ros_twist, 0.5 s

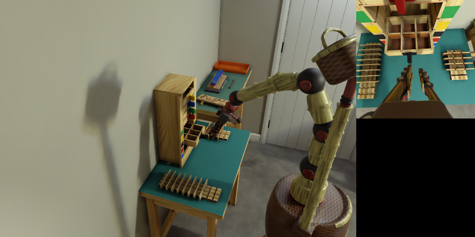R 602 -15 207, 40 12 -91, 29 -96 0, 19. Base. Camera -131 1192 1268, 53 -64 -56, -78 -62 -3

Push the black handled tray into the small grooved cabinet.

twist: {linear: {x: 0.047, y: 0.024, z: -0.043}, angular: {x: 0.00, y: 0.00, z: 0.00}}
gripper: {position: 0.019}
cmd_vel: {linear: {x: 0.000, y: 0.000}, angular: {z: 0.000}}
